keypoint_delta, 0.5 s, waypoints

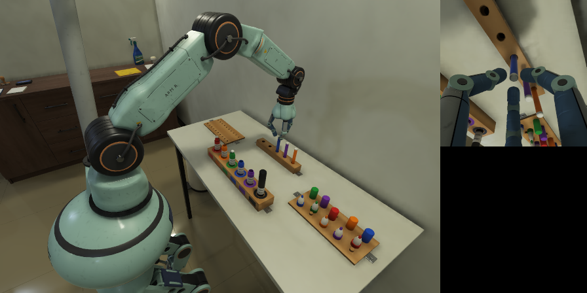R 246 487 770, -1 100 0, 86 1 -51, 21, tips 0 -19 146, 16 9 146, -16 9 146. Base. Camera 609, -1 58 82, 100 2 0

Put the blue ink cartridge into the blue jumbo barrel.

R500514500504500498496500502t500502500i498499500m502499500 B500500500
